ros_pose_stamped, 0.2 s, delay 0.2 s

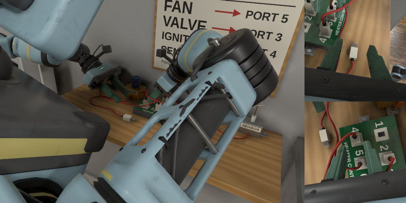R 581 68 71, -13 56 -82, 97 22 0, 30. L 495 134 84, 23 -79 -57, -96 -27 0, 44. Base. Camera 63 -359 433, 67 56 -49, 66 -75 5
right_pose: {position: {x: 0.5807, y: 0.0678, z: 0.0705}, orientation: {x: -0.594, y: -0.746, z: -0.187, w: 0.235}}
right_gripper: {position: 0.0298}
left_pose: {position: {x: 0.4952, y: 0.1343, z: 0.0835}, orientation: {x: 0.706, y: -0.534, z: 0.371, w: 0.280}}
left_gripper: {position: 0.0438}
base: {forward: 0.0000, left: 0.0000, turn_left: 0.000}

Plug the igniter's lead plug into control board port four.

right_pose: {position: {x: 0.5830, y: 0.0263, z: 0.1288}, orientation: {x: -0.594, y: -0.746, z: -0.188, w: 0.236}}
left_pose: {position: {x: 0.4999, y: 0.1125, z: 0.0644}, orientation: {x: 0.707, y: -0.533, z: 0.372, w: 0.280}}
base: {forward: -0.0002, left: -0.0001, turn_left: 0.000}
